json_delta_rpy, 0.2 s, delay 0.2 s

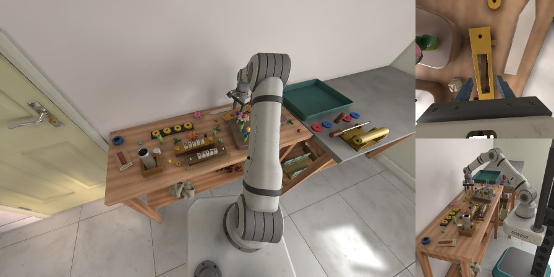R 689 -100 37, 0 -1 -100, 86 50 0, 54. Base. Camera -1 145 647, 61 -4 -79, -7 -100 0

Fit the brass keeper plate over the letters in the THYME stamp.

{"arm": {"position": {"x": 0.1, "y": 0.3, "z": -4.3}}}
